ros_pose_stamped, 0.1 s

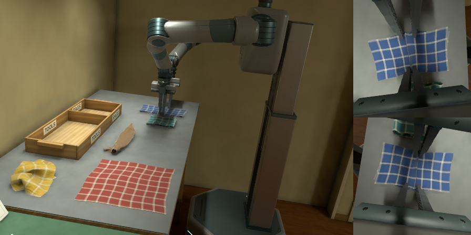R 496 -148 16, 0 21 -98, 100 0 0, 28. L 500 -30 14, 0 -9 -100, -100 1 0, 7. Base. Camera 253 1677 604, 9 -94 -34, -99 -13 10
right_pose: {position: {x: 0.4963, y: -0.1484, z: 0.0157}, orientation: {x: -0.704, y: -0.702, z: -0.075, w: 0.075}}
right_gripper: {position: 0.0283}
left_pose: {position: {x: 0.5002, y: -0.0304, z: 0.0143}, orientation: {x: 0.704, y: -0.709, z: 0.029, w: 0.031}}
left_gripper: {position: 0.0070}
base: {forward: 0.0000, left: 0.0000, turn_left: 0.000}

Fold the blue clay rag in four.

right_pose: {position: {x: 0.4992, y: -0.1482, z: 0.0137}, orientation: {x: -0.704, y: -0.702, z: -0.075, w: 0.075}}
right_gripper: {position: 0.0209}
left_pose: {position: {x: 0.5008, y: -0.0302, z: 0.0114}, orientation: {x: 0.704, y: -0.709, z: 0.030, w: 0.031}}
left_gripper: {position: 0.0078}
